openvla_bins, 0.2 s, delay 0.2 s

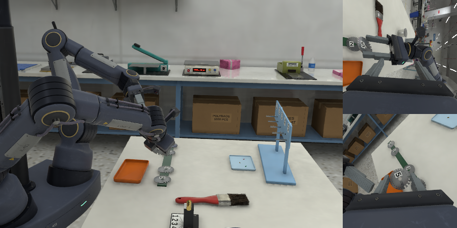R -41 112 1220, 5 41 91, 78 55 -30, 59. L -90 17 1179, 31 63 -71, -4 -74 -67, 88. Base. Camera 566, 2 -96 -28

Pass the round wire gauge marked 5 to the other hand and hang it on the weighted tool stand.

123 129 100 142 134 148 107 125 139 108 142 150 113 190 128 128 128
